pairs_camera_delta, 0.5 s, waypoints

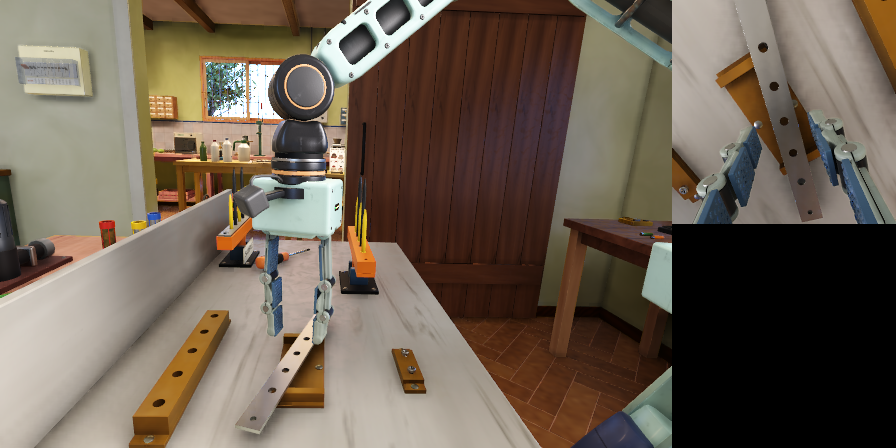R -50 124 463, -3 98 22, -97 -9 25, 48. Base. Camera 293, 3 -97 -22

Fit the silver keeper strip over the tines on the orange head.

position x=-1 y=+29 z=+7 rotation rx=+0.1 ry=+0.0 rz=+0.0 | base forward=+0 left=+0 turn_left=+0.0
